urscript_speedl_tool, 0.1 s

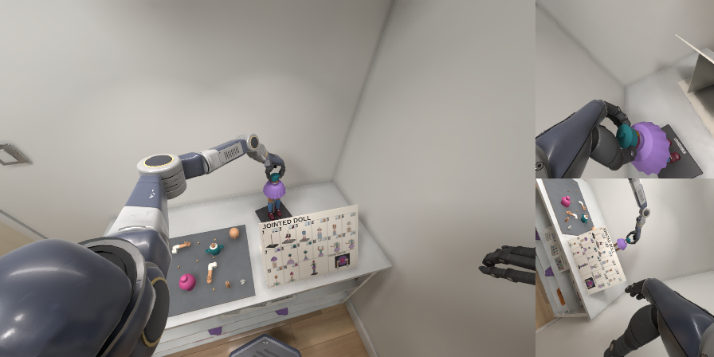R 455 355 89, 26 94 22, -62 0 78, 96, tips 15 -12 123, 21 106 124, 4 106 125, -13 107 122, -28 104 102. L 32 549 607, 1 100 1, -86 1 -51, 33, tips 15 -22 124, 24 -70 125, 7 -71 125, -10 -43 56, -22 -42 51. Base. Camera 849, 0 68 74, 100 0 0

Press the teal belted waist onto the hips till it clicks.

speedl(in_tool([0.000, 0.000, 0.000, 0.00, 0.00, 0.00]), a=5) # right
rq_move(0) # right
set_thumb([0.000, 0.000, 0.000]) # right
set_index([0.000, 0.000, 0.000]) # right
set_middle([0.000, 0.000, 0.000]) # right
set_ring([0.000, 0.000, 0.000]) # right
set_little([0.000, 0.000, 0.000]) # right
speedl(in_tool([0.004, 0.001, 0.022, 0.00, 0.00, 0.00]), a=5) # left
rq_move(205) # left
set_thumb([0.000, 0.000, 0.000]) # left
set_index([0.000, 0.000, 0.000]) # left
set_middle([0.000, 0.000, 0.000]) # left
set_ring([0.000, 0.000, 0.000]) # left
set_little([0.000, 0.000, 0.000]) # left
set_base([0.000, 0.000, 0.00])
